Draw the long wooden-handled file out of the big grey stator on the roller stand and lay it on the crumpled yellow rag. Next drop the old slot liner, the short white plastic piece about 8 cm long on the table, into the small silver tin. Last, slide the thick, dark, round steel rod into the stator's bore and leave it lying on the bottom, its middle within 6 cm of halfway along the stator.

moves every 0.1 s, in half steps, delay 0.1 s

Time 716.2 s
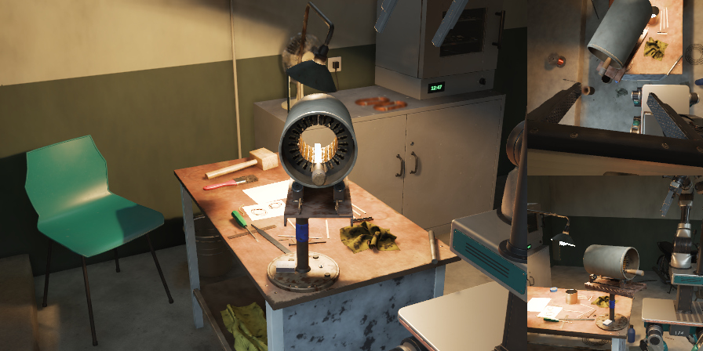C521 R573545562465590526592528527128e677519555

hold
R496508501500502500500
R487520500498506501483
R473542501500510503500
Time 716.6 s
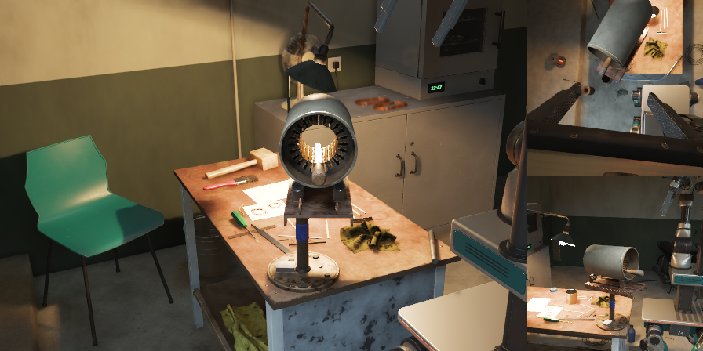C521 R573545562465590526592528527128e677519555

R457566501498516504466
R443592503499522506500
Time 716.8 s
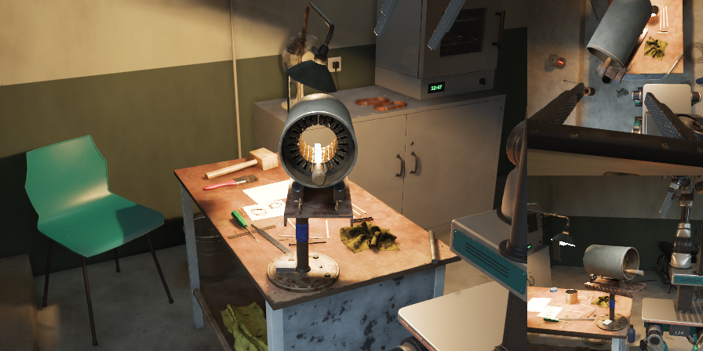C521 R572548562465590526593529524111e676519554

R429612504499528506484
R419626504501530504500
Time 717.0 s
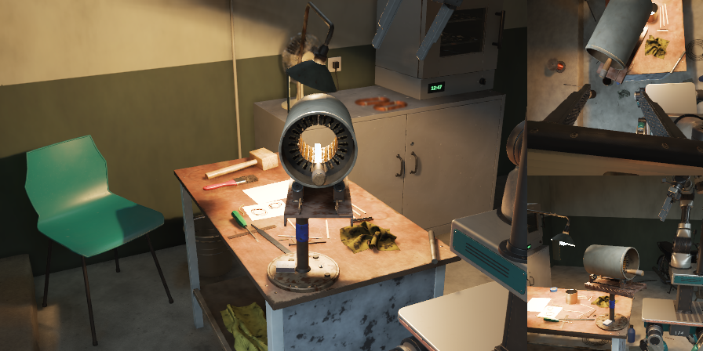C521 R568554563465590528593530519094e675518553

R415632507503530503492
R414634508506526501500
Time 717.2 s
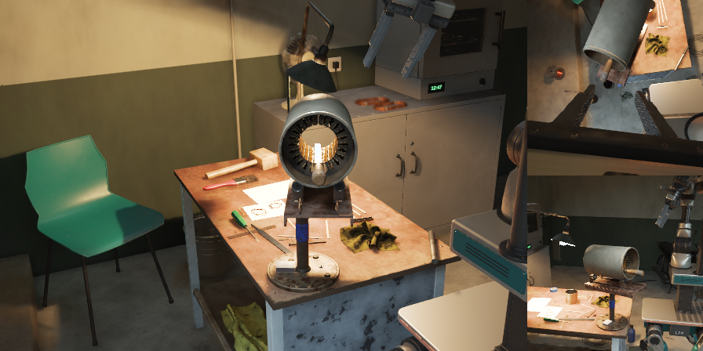C521 R561564563467589531594531511078e671517551

R412634509506524498500
R411632511508522494500
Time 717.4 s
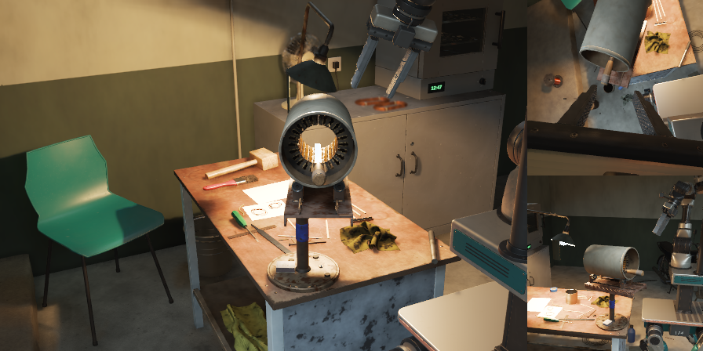C521 R554575564469589535595531504070e663515549

R411632511508518491500
R416624511510516490500
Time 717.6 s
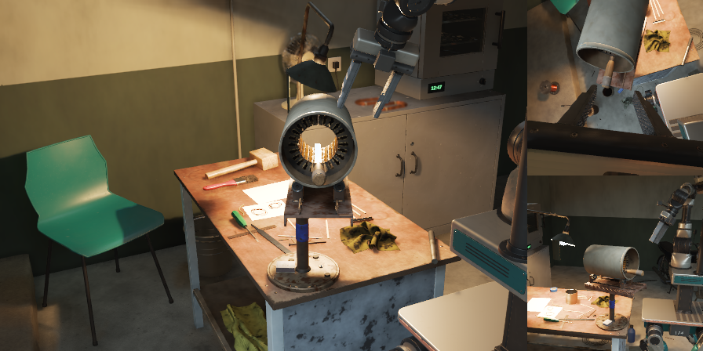C521 R547586565473588538595530498070e653513547

R425612509510512487500
R438590506508510488500
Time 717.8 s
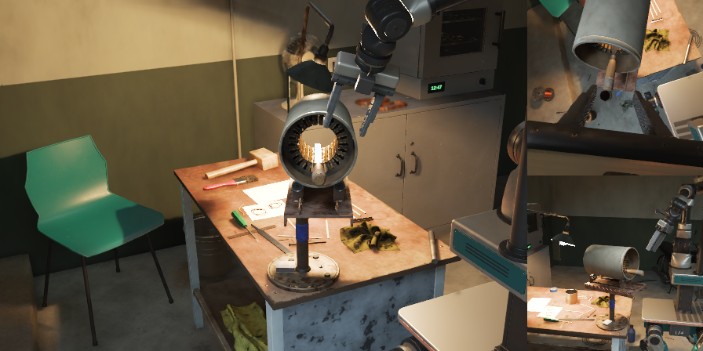C521 R540596566478588542596527494070e640513545

R454568504507506489500
R471540503
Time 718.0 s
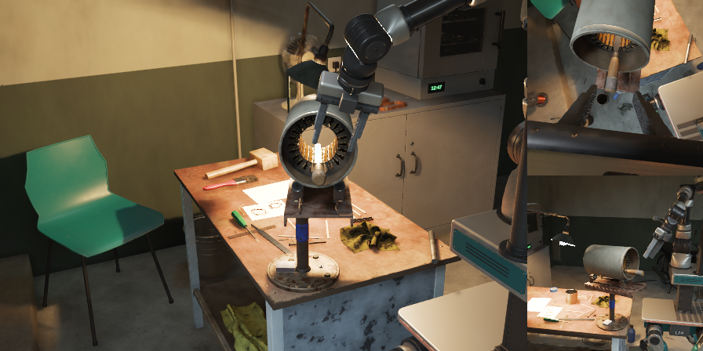C521 R534605566483588545597523491070e629514544

R486520501
hold
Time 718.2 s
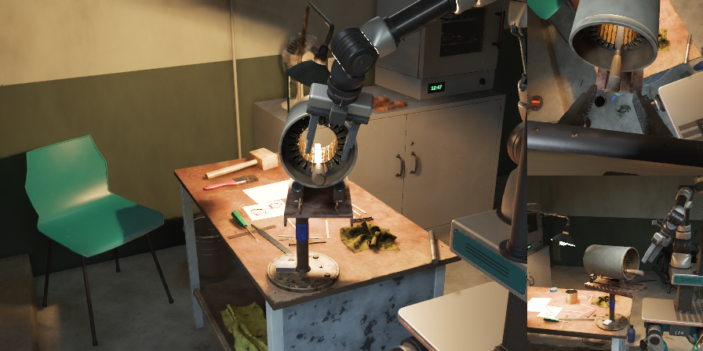C521 R531609567486587547597521490070e623515544

hold
hold
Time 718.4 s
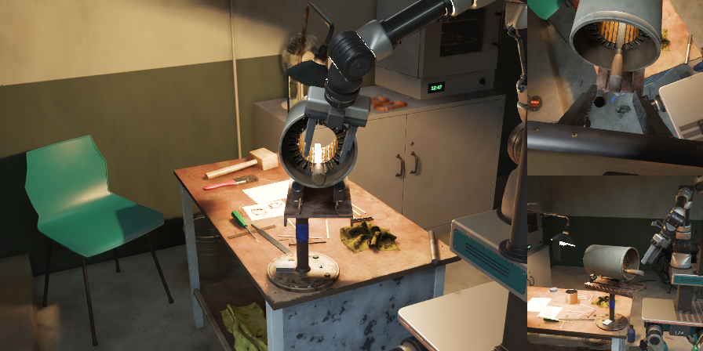C521 R531610567486587547597520490070e622516544

R498508507
R498518517500500500493
R497536531
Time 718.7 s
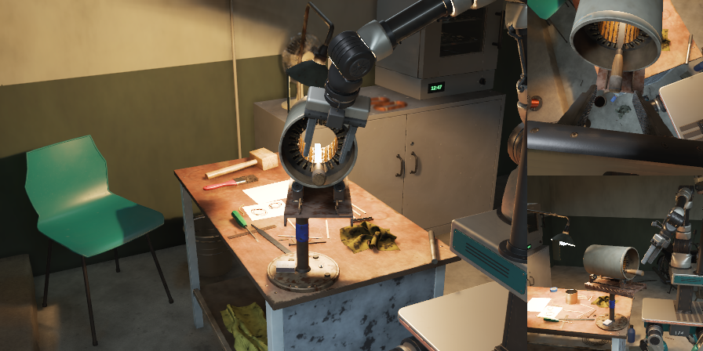C521 R531610567486587547597521490070e622516544

R495550545500498500488
R494564556
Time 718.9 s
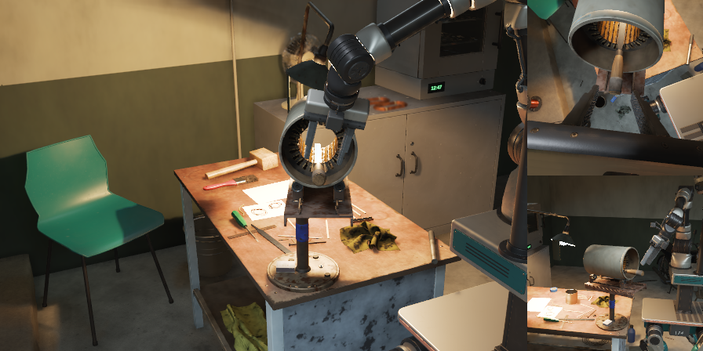C521 R530612569486587547597521490063e621516544

R492570560e468510502
R493568555500498500500
